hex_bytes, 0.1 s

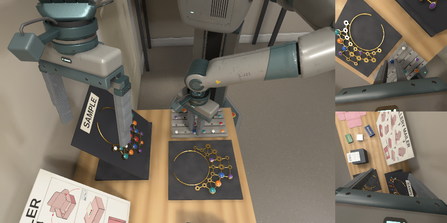R -161 345 237, -10 97 -22, -92 0 40, 128. L 67 663 434, 0 100 -1, -74 1 67, 23. Base. Camera 697, -4 79 62, 100 5 0

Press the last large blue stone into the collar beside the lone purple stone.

800800800800800800000800800800800800800D11800800800
